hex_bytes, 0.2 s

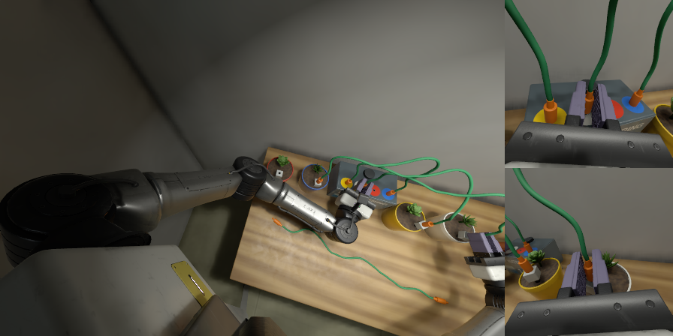R 655 581 13, -7 0 100, 100 0 7, 13. L 367 600 173, 59 -2 81, 81 0 -59, 13. Head 45 69. Camera 730, 0 93 36, 100 0 0

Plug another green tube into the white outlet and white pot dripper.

78C7F27F58047D2818FF679B7E47FA7FC7E4818FEC800800
